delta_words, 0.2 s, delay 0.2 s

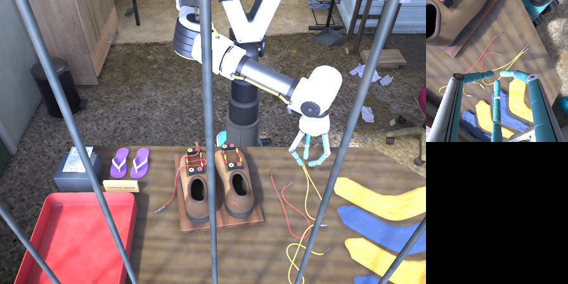R 267 874 755, 1 100 2, 93 -2 36, 18, tips 0 -16 200, 13 8 200, -13 8 200. Base. Camera 1835, -1 72 69, 100 2 0

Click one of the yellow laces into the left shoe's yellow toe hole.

R right 60 down 12 away 8 tipnear 1 cw 8 tipleft 1t500501500i500500500m500500500 B500500500
